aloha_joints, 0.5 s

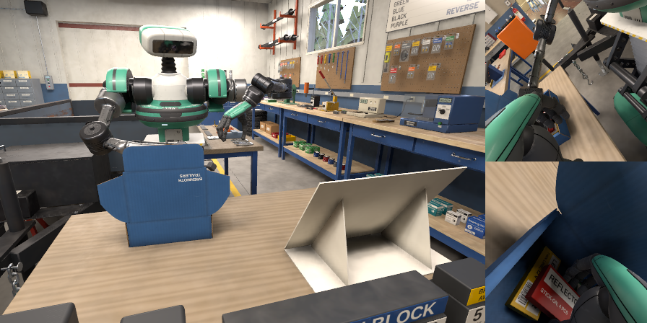R joints 61 11 -81 83 18 -87 66, 518 17 835, -1 -26 -97, 100 0 -1, 55, tips 15 10 124, 21 80 125, 4 80 126, -13 75 121, -28 77 110. L joints 46 91 -36 127 124 -72 -56, 322 235 1053, 0 0 -100, -2 100 0, 62, tips 15 -9 124, 21 -85 125, 4 -85 125, -13 -85 121, -27 -88 109. Torso joints 293. Base. Camera 1296 75 1252, -94 19 -29, 20 98 0
[0.801, 1.587, -0.621, 2.225, 2.171, -1.259, -0.972, 0.64, 0.015, -0.009, 0.124, 0.021, -0.085, 0.125, 0.004, -0.085, 0.125, -0.013, -0.085, 0.121, -0.027, -0.088, 0.109, 1.066, 0.188, -1.415, 1.442, 0.321, -1.525, 1.161, 0.58, 0.015, 0.010, 0.124, 0.021, 0.080, 0.125, 0.004, 0.080, 0.126, -0.013, 0.075, 0.121, -0.028, 0.077, 0.110, 0.293, 0.000, 0.000, 0.000]

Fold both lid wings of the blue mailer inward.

[0.801, 1.586, -0.621, 2.224, 2.171, -1.259, -0.972, 0.64, 0.015, -0.009, 0.124, 0.021, -0.085, 0.125, 0.004, -0.086, 0.125, -0.013, -0.085, 0.121, -0.027, -0.088, 0.109, 1.065, 0.190, -1.413, 1.441, 0.325, -1.521, 1.158, 0.68, 0.015, 0.007, 0.124, 0.021, 0.087, 0.125, 0.004, 0.087, 0.126, -0.013, 0.088, 0.122, -0.028, 0.089, 0.110, 0.293, 0.000, 0.000, 0.000]
